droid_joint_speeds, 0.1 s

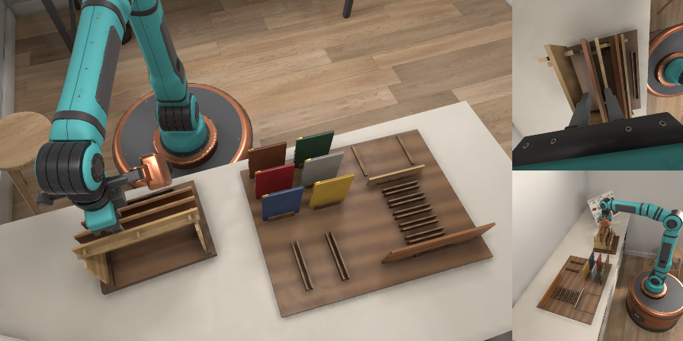R joints 28 -1 97 0 84 -110, 578 -277 180, 0 0 -100, -99 14 0, 26. Base. Camera 998 -154 930, -45 23 -86, 47 88 -1

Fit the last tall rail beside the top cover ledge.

[-0.16, 0.02, -0.30, 0.00, 0.28, 0.16, 0.76, 0.000, 0.000, 0.00]
